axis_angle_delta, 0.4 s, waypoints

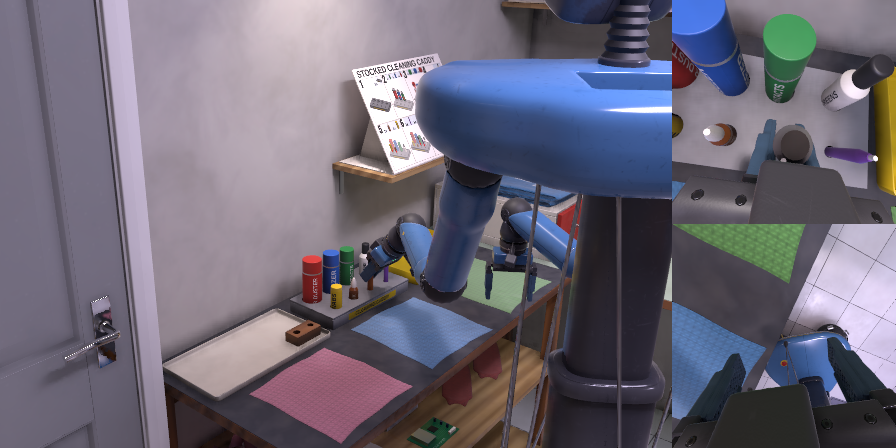R 527 69 92, 0 0 -100, 0 -100 0, 94. L 633 435 80, 36 50 -79, 81 -59 0, 19. Base. Camera -1204 334 938, 93 10 -36, 11 -99 0

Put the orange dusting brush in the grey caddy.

right position: 0.0 0.0 0.0
left position: 0.0 0.0 -1.5; rotation: 0.07 -1.00 -0.04 0.1; gripper: 0.0
base: 0.0 0.0 0.0
